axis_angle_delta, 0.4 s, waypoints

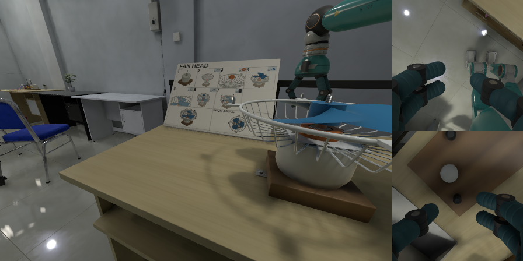R 621 -435 116, -1 -4 -100, -94 -35 3, 39, tips 0 -29 145, 12 28 146, -12 27 146. L 351 254 294, 0 0 -100, 1 -100 0, 25, tips 0 22 145, 12 -21 146, -12 -21 146. Base. Camera 188 -11 195, 93 -11 -34, -12 -99 0

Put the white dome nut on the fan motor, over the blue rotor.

right position: 2.1 -1.9 -5.2; rotation: 0.10 -0.04 -0.99 17.7; gripper: 4.0; thumb: 0.0 0.0 0.0; index: 0.0 0.0 0.0; middle: 0.0 0.0 0.0
left position: 0.0 0.0 0.0; gripper: 2.6; thumb: 0.0 -0.1 0.1; index: 0.0 0.0 0.0; middle: 0.0 0.0 0.0
base: 0.0 0.0 0.0
